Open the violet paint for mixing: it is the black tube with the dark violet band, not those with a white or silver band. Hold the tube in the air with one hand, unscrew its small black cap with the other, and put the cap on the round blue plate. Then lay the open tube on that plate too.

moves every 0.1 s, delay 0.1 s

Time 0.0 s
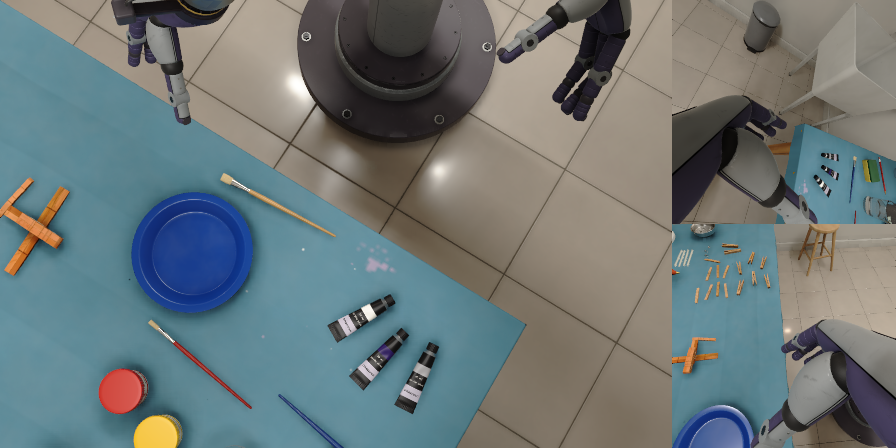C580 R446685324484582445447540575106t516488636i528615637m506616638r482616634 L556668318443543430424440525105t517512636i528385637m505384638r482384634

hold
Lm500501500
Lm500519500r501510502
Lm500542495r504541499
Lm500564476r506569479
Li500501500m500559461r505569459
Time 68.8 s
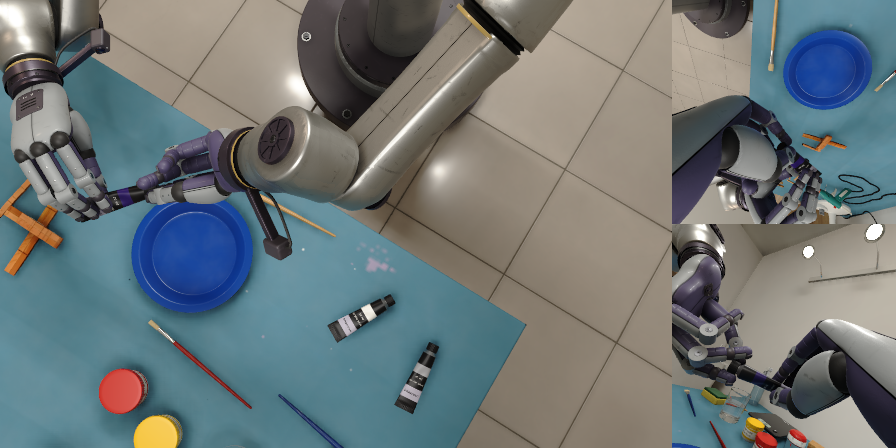C580 R429685287540550423509414449003t516537637i523556637m505557638r488555633 L444683290405524481488413451000t525442631i525418638m505448632r490474590

hold
Lt497512505i500499500m500499501
Lt495523506i500497500m500497502
Lt495525505i500495499m500496502
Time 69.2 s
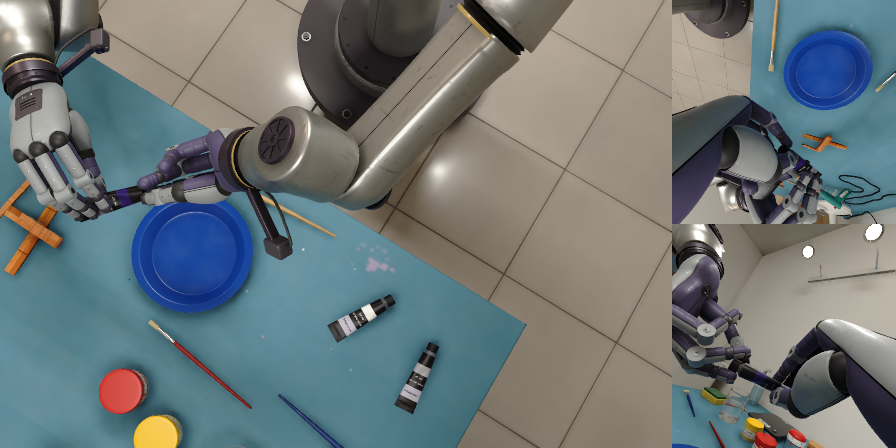C580 R429685287540550423509414449003t516538637i523557637m505557638r488554633 L444683290405524481488414451001t523452636i525421638m506449632r490474590

Lt498508502i500497500m500496502
Lt501495499i500501500
Lt502490498m500499500
Lm500502499
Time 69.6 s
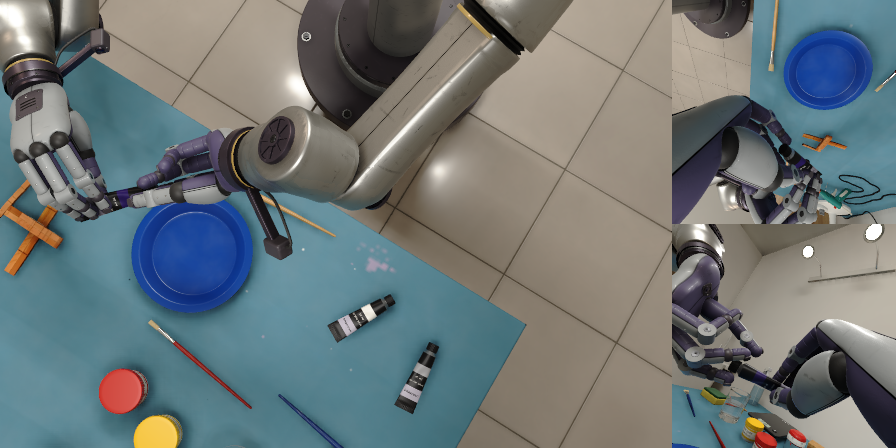C580 R429685287540550423509414449003t516538637i523557637m505557638r488554633 L444683290405524481488413451015t521464639i525418637m506446634r490474590

Lt501497499m500504498
Lm500505497
Lm500502499
Lt500499500m500499500
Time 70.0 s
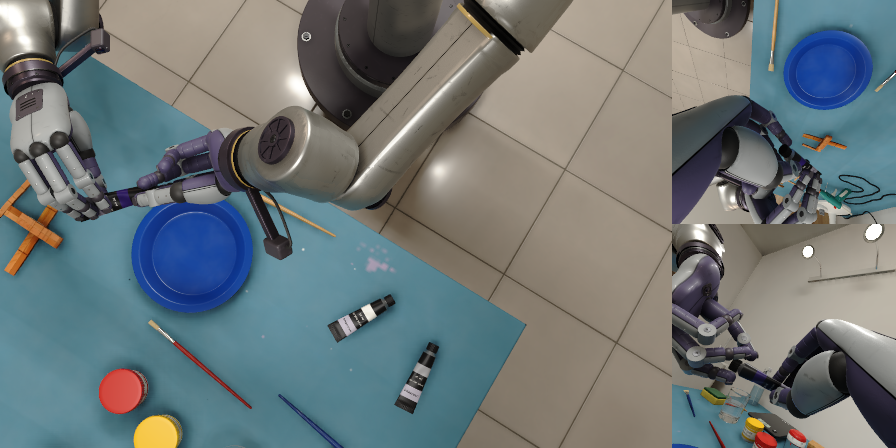C580 R429685287540550423509414449003t516538637i523557637m505557638r488554633 L444683290405524481488413451008t522459637i525420637m505450631r490474590

Lt499499500m500498501
hold
Lt499499500
L499501500504502497500
L499503500507503494500
L500503499506502495500
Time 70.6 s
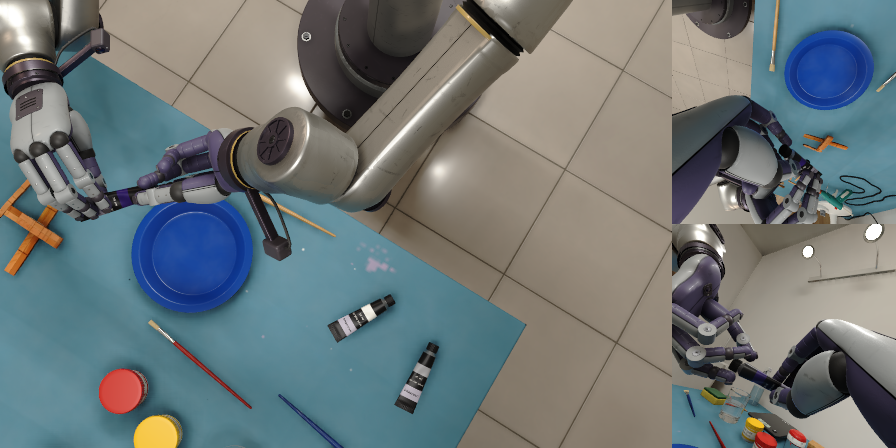C580 R429685287540550423509414449003t516538637i523557637m506557638r488554633 L444683290405528484484416448007t521458637i525420637m505448632r490474590

Lm500499501
L500501500
Lm500499502
Rt503526490i499484493r501493496 L500500500t499500500i500501501m500496504
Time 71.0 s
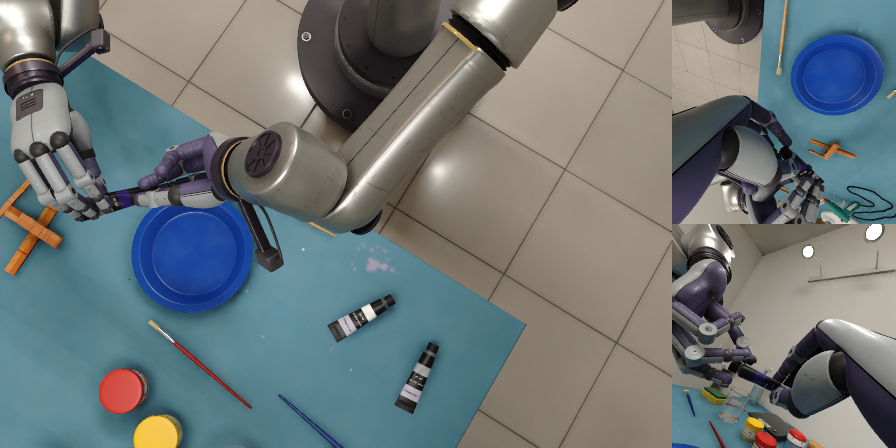C580 R429685287540550423509414449003t516538637i523557637m505557638r488554633 L444684290406531486481418445007t521458637i525420637m506448632r490474590

Lm500495504
Lm500494503
Lm500496501
Lm500498499
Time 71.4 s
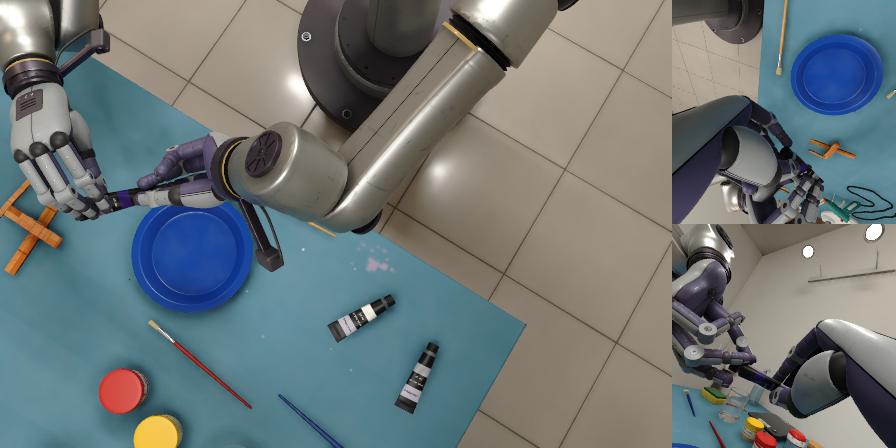C580 R429685287540550423509414449003t516538637i523557638m505557637r488553632 L444684290406531486481418445009t520458637i525420638m505444636r490474590

Lm500501498
Lt500499500m500504497
Rr500495497 Lt499498499m500507496
Lm500508496
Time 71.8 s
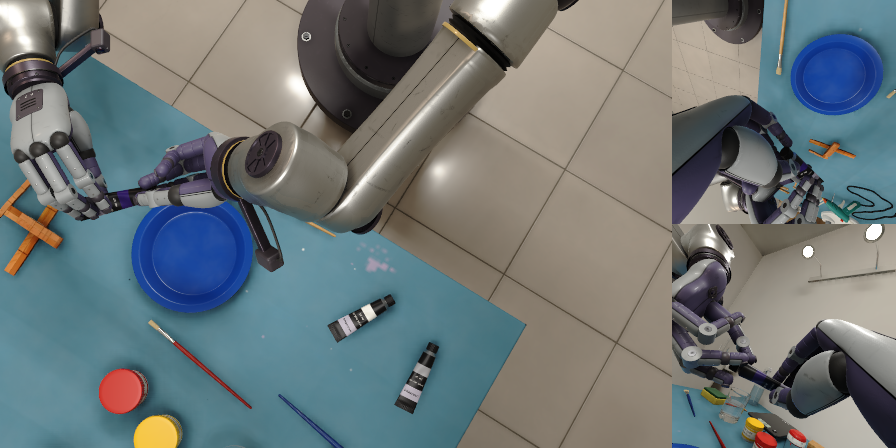C580 R429685287540550423509414449003t516538637i523557638m506557637r488553632 L444684290406531486481418445009t520458638i525420638m505445634r490474590

Lt499498498m500502499
Lt500497498m500498502
Lt501496498
R500500500 Lt502495499m500497502
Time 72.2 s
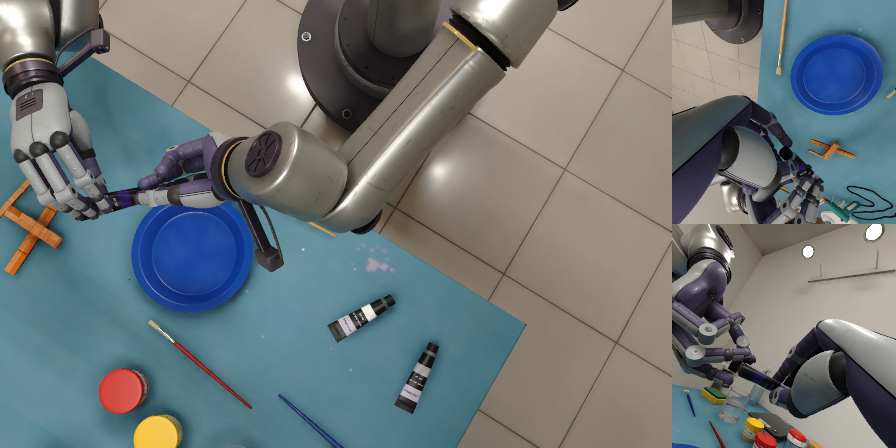C580 R429685287540550423509414449003t516538637i523557638m505557637r488554632 L444684290406531486481418445005t519456636i525420638m506448632r490474590

hold
L500500499t501497500
L501500498t501499501
Lt500501502
Lt500503502
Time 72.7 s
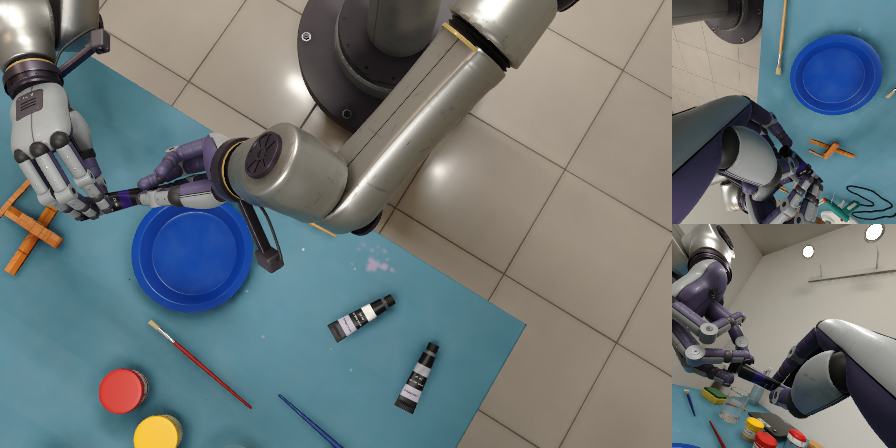C580 R429685287540550423509414449003t516538637i523557638m506557637r488554632 L444684290406531486481418445004t520454637i525420638m505446634r490474590

Lt500505502
Lt500506501
Lt501491496i499506499
Lt503479492i499506500
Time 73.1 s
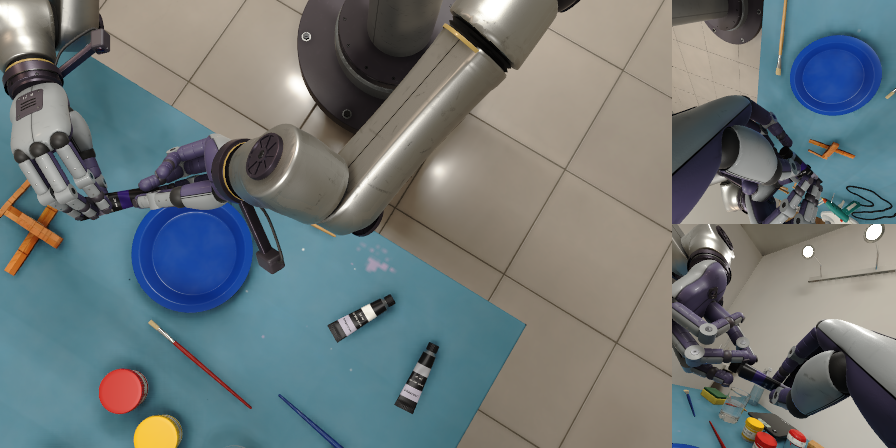C580 R429685287540550423509414449003t516538637i523557638m506557637r488553632 L444684290406531486481418445007t521458638i525422638m506447633r490474590

Lt503477490m500499501
Lt503474487i500504500m500499501
Lt502475485i499508498
Lt502476485i499512498
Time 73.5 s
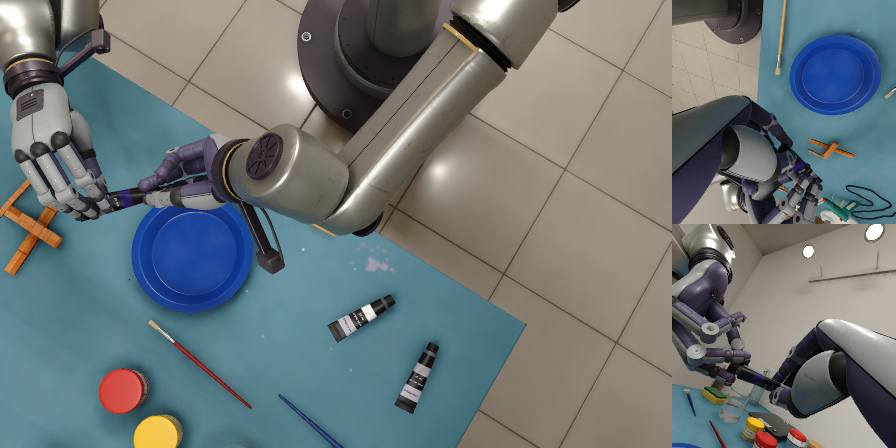C580 R429686287540550423509414449003t516537637i523556637m505557637r488555632 L444684290406531486482418445000t524442632i525420639m506445634r490474590

Lt500476484m500501500
Lt499477482m500502499
Lt500477482i499513497m500502499
Lt501478482
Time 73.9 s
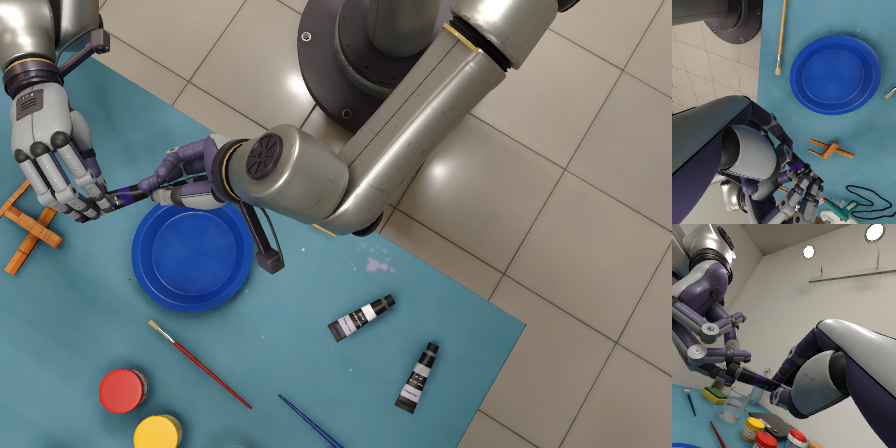C580 R430685287541550423510414449003t516537637i523556637m505558638r488557633 L444684290406531486482418446000t522434627i525421639m506448632r490474590

hold
Rt504527490i499487494
hold
Lt502513507i500496499m500499500
Lt505525510i500495499m500498500
